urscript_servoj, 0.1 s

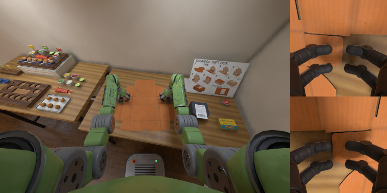R joints 3 13 40 46 147 123 46, 585 -181 873, 0 16 -99, -1 99 16, 20, tips 18 -18 131, 18 18 131, -18 18 131, -18 -18 131. L joints 3 11 45 40 148 121 48, 583 184 873, 0 -16 -99, -1 99 -16, 20, tips 18 19 131, 18 -18 130, -18 -18 130, -18 18 130. Torso joints 761. Base. Head 0 54. Camera 108 0 1597, 58 0 -82, 0 -100 0
servoj([0.0458, 0.2324, 0.6908, 0.8049, 2.5574, 2.1463, 0.7956]) # right
rq_move(214) # right
set_thumb([0.018, -0.018, 0.131]) # right
set_index([0.018, 0.018, 0.131]) # right
set_middle([-0.018, 0.018, 0.131]) # right
set_ring([-0.018, -0.018, 0.131]) # right
servoj([0.0516, 0.1985, 0.7916, 0.7059, 2.5823, 2.1034, 0.8330]) # left
rq_move(214) # left
set_thumb([0.018, 0.019, 0.131]) # left
set_index([0.018, -0.018, 0.130]) # left
set_middle([-0.018, -0.018, 0.130]) # left
set_ring([-0.018, 0.018, 0.130]) # left
set_torso([0.761])
set_base([0.000, 0.000, 0.0000])
set_head([-0.0013, 0.9501])

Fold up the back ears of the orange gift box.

servoj([0.0497, 0.2139, 0.6730, 0.8191, 2.5745, 2.1142, 0.8073]) # right
rq_move(213) # right
set_middle([-0.018, 0.019, 0.130]) # right
servoj([0.0498, 0.1814, 0.7721, 0.7213, 2.6012, 2.0712, 0.8497]) # left
set_thumb([0.018, 0.019, 0.130]) # left
set_index([0.018, -0.017, 0.130]) # left
set_middle([-0.018, -0.017, 0.130]) # left
set_ring([-0.018, 0.017, 0.130]) # left
set_base([0.000, 0.000, 0.0001])
